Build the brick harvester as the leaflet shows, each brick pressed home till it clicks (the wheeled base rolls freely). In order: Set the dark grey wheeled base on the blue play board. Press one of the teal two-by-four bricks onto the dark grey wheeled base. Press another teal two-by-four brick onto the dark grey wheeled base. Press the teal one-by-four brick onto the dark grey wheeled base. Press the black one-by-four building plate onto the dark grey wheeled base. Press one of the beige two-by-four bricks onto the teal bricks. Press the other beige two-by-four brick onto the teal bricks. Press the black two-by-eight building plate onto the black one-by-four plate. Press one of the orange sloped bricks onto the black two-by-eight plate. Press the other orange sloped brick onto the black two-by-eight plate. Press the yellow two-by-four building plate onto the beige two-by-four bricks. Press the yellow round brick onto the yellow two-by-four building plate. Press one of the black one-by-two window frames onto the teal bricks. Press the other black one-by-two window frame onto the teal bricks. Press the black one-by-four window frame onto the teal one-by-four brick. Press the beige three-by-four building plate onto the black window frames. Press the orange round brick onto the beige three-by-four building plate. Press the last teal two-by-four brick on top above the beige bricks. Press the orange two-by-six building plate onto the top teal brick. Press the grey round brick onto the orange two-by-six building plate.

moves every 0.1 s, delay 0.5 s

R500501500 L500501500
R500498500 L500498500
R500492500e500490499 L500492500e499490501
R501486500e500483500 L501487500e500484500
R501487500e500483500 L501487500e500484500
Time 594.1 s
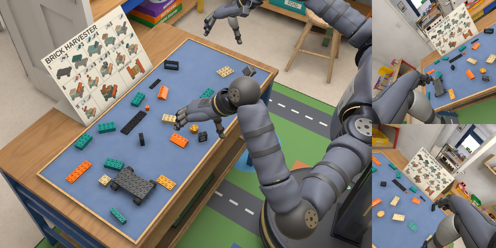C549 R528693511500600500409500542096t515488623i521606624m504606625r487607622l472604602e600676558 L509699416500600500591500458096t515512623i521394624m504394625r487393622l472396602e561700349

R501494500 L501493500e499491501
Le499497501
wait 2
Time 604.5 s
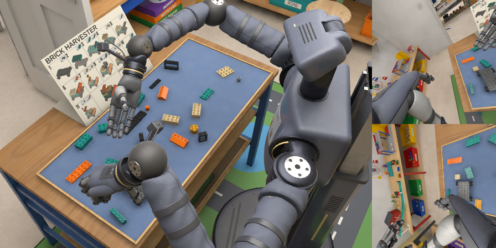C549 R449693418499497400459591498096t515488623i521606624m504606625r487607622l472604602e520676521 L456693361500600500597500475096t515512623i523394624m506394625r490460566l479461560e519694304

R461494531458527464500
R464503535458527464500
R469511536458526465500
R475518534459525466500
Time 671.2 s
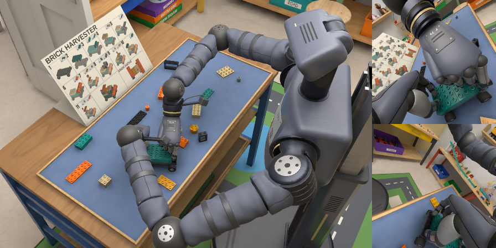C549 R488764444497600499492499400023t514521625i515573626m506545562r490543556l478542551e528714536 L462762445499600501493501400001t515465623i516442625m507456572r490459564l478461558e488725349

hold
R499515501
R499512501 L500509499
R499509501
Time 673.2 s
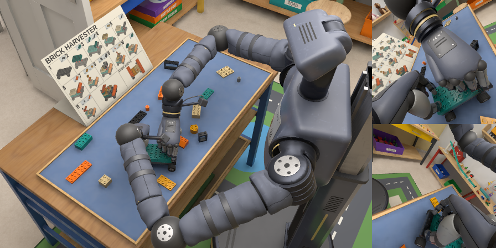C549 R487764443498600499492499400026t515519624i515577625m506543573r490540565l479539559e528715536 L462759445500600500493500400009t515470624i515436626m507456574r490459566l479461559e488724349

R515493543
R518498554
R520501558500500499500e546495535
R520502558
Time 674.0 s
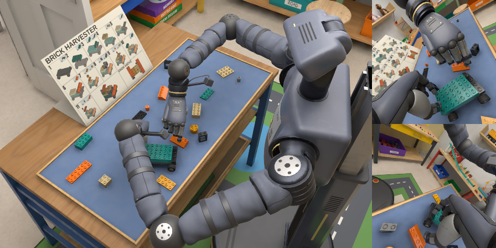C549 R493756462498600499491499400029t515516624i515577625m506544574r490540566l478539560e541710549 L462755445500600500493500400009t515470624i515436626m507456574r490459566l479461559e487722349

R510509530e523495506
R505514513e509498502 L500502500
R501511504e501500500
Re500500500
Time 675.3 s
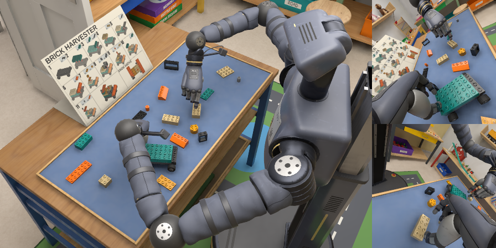C549 R507760502499600500491500400029t515516624i515577625m506544574r490540566l478539560e574708565 L462756445500600500493500400009t515470624i515436626m507456574r490459566l479461559e487722349

R500508500 L515487444500470499500e538477451
L514487444500471499500
R501501500 L513489448499473499500
Ri500499500 L512493455499476499500
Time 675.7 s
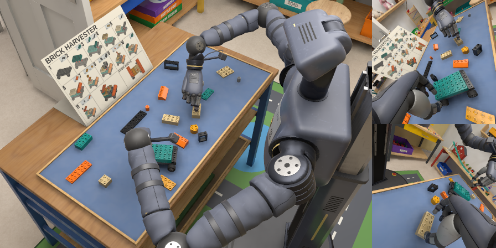C549 R508766503500600500490500400029t515516624i515577625m506544574r490540566l478539560e575710564 L465752434500600500513500401009t515470624i515436626m507456574r490459566l479461559e494719333

L507502472499485500500
L503510488499493500500
L500510497
hold
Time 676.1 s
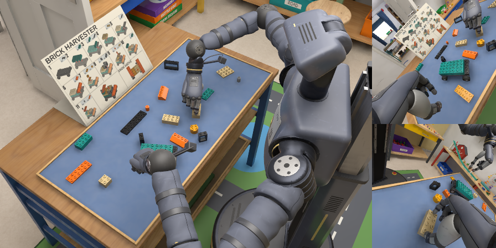C549 R508770503500600500490500400029t515516624i515578625m506544574r490540566l478539560e575711564 L472745407500600501559501419009t515470624i515436626m507456574r490459566l479461559e511711311

hold
Ri500499500
hold
Rt500504500i500495500 L500501500
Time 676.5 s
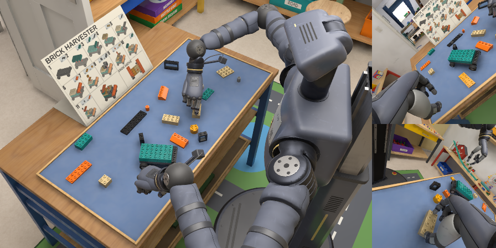C549 R508770503500600500490500400029t515516624i515577625m506544574r490540566l478539560e575711564 L476744393499600500577500436009t515470624i515436626m507456574r490459566l479461559e523706302

Rt500505500
Ri500494500
Rt500505500i500499500
Ri500501500
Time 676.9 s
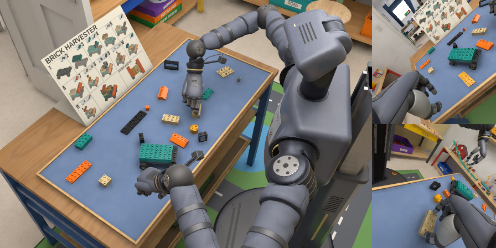C549 R508770503500600500490500400029t515516624i515577625m506544574r490540566l478539560e575711564 L476745393500600500577500436009t515470624i515436626m507456574r490459566l479461559e523706302

Rt500505500
Rt500505500
Rt500506500
Rt501506500
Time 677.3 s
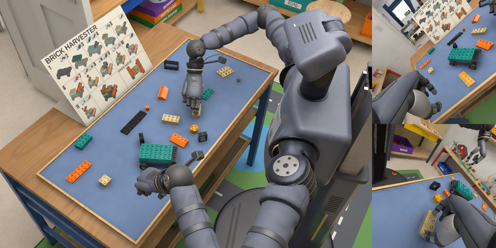C549 R508770503500600500490500400025t514519624i515574626m506544574r490540566l478539560e575711564 L476745393500600500577500436009t515470624i515436626m507456574r490459566l479461559e523706302

Rt501507500
Rt501507499
Rt500508499
Rt501506499i501496500
Rt501510498i501492499m500500498r500500499l501500499
Rt501514497i501488498m500500497r500500497l501500497
Rm500500497
R500503499500500500500m500500497r500500497
Rm500500497r500500497l501500498
Rm500500497l501500498
Rm500500497r500500497l500500498
Rm500500497r500501497l500500498
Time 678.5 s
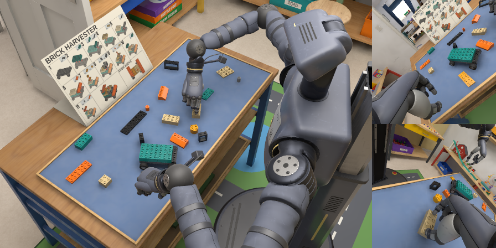C549 R508770503500600500490500400021t515524625i515575626m506544573r490540565l479539559e575711564 L476745393500600500577500436009t515470624i515436626m507456574r490459566l479461559e523706302

R499501499
R499492499m500500497r500501498l500501498
R498481497500502500500
R489475485500511500500t501510498i501493499m500501498r500501498l500501498
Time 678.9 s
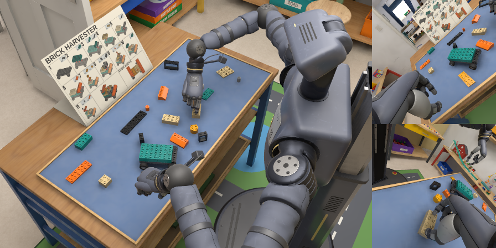C549 R508770503500600500490500400020t515524625i515574625m506544569r490540561l479540556e575710564 L476745393500600500577500436009t515470624i515436626m507456574r490459566l479461559e523706302

R480477470500521500500t501507498i501496499m500501500r500502499l500501499
R473483460500528500500m500500501r500501501l500500501
R469489456500532500500t501507498i501494499m500500502e467495491
R469492455500533500500t501508498i501492499e460493487
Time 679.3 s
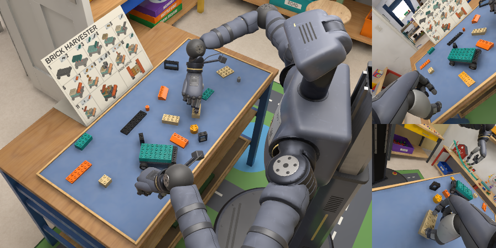C549 R508768503501600500490500400019t515525625i515574625m506544566r490541558l479540553e575710564 L476745393500600500577500436009t515470624i515436626m507456574r490459566l479461559e523706302

R470493455500532501500t501509498i501491499l501500500e455500481
R469493454500533501500t501510498i501490499m500500499r500500499l501501499e449510472
R466492451500535501500t501511497i501489498m500500498r499501498l500501498
R464492450500537501500t501512497i501488498
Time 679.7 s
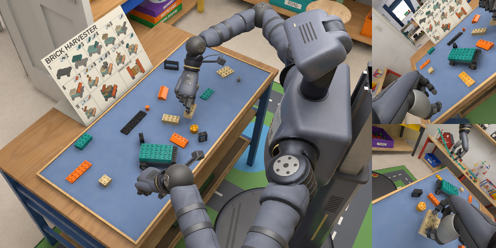C549 R500758491501600501463501407019t515526625i515576625m506545564r490542557l478541552e568708563 L476745393500600500577500436009t515470624i515436626m507456574r490459566l479461559e523706302

R464493449500538501500m500501498
R466493451500536501500
R469495455501533501500e455494434
R478502467501525500500e470494448
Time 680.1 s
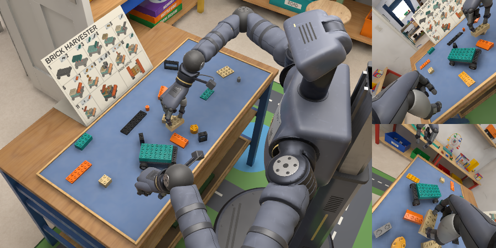C549 R487754471501600500423501436019t515526624i515576626m506544566r490542558l479541553e548709554 L476745393500600500577500436009t515470624i515436626m507456574r490459566l479461559e523706302

R490512484500512500500
R497514497500504501500
hold
R500503501
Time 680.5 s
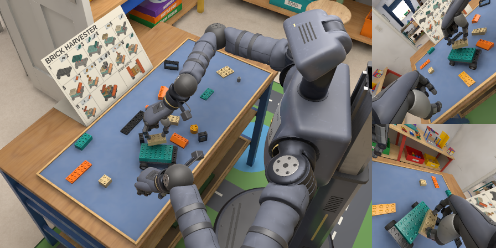C549 R471751449501600499401500485019t515526624i515575626m506545563r489543556l478542551e523711530 L475745393500600499577500436009t515470624i515436626m507456574r490459566l479461559e523706302

hold
hold
R502502502498500500500
R504503504496499500500
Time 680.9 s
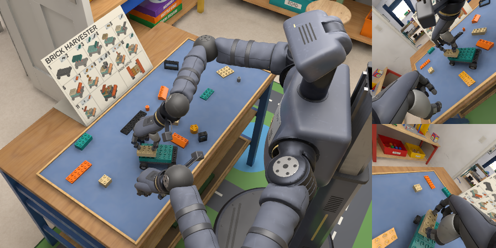C549 R465753440500600499400500508020t515526624i515575626m506545563r489543556l478542551e515711516 L475745393500600500577500436009t515470624i515436626m507456574r490459566l479461559e523706302

R503503503496499500500
R501503501
R500504500
hold
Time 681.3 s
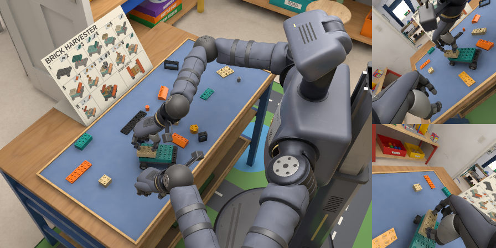C549 R465754440500600499400500509020t515526624i515575626m506545563r489543556l478542551e515711516 L475745393500600500577500436009t515470624i515436626m507456574r490459566l479461559e523706302

R501503501
R501503501
R500503500
R500503500
